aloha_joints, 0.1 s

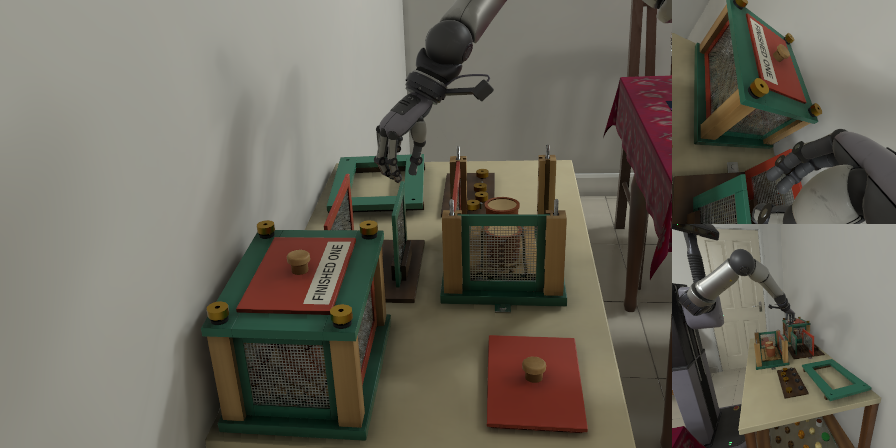R joints 125 25 44 101 -81 -23 30, 536 14 198, 2 1 -100, 75 66 2, 20, tips 12 23 105, 20 56 106, 5 55 105, -8 34 55. Torso joints 782. Base. Camera 395 1116 661, 20 -87 -44, -98 -18 -9
[2.185, 0.428, 0.772, 1.757, -1.416, -0.408, 0.526, 0.24, 0.012, 0.023, 0.105, 0.020, 0.056, 0.106, 0.005, 0.055, 0.105, -0.008, 0.034, 0.055, 0.782, 0.000, 0.000, 0.000]

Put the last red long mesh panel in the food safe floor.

[2.184, 0.330, 0.702, 1.648, -1.522, -0.413, 0.830, 0.24, 0.013, 0.024, 0.105, 0.020, 0.056, 0.106, 0.005, 0.055, 0.105, -0.008, 0.034, 0.055, 0.780, 0.000, 0.000, 0.000]
